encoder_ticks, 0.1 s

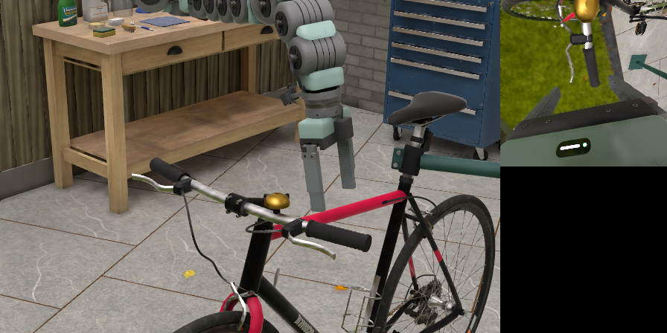R joints -28 30 25 2 5 -31 -34, 803 -98 1160, 17 3 -98, -19 98 0, 110. Torso joints 466. Base. Camera 1619 -1200 1736, -63 69 -36, 73 68 1
1730,2394,2338,2076,2102,1697,1666,110,466,0,0,2048

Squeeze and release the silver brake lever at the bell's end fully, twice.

done
